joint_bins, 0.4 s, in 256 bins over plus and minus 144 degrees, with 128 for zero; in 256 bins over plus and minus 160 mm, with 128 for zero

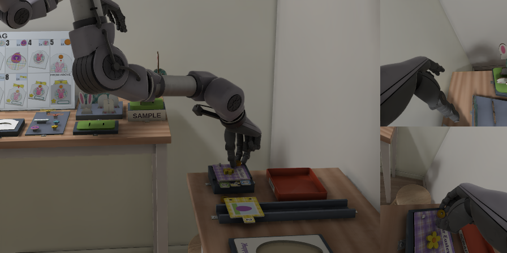R joints -7 17 87 31 -46 -22, 420 -358 50, -1 0 -100, 97 26 -1, 25, tips 15 27 124, 22 67 126, 5 67 125, -11 40 66, -27 37 59. L joints 23 23 88 24 -74 -1, 593 425 282, 0 0 -100, -100 0 0, 96, tips 15 12 123, 26 -105 124, 5 -106 125, -16 -106 122, -40 -102 103. Torso joints 731. Base. Camera -656 -1325 609, 65 69 -31, 73 -68 0

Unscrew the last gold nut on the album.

129 118 123 86 127 182 67 128 128 128 128 128 128 128 128 128 128 128 128 128 128 128 128 128 128 128 128 128 255 128 128 128 128 128 128 128 128 128 128 128 128 128 128 128 128 128 128 128
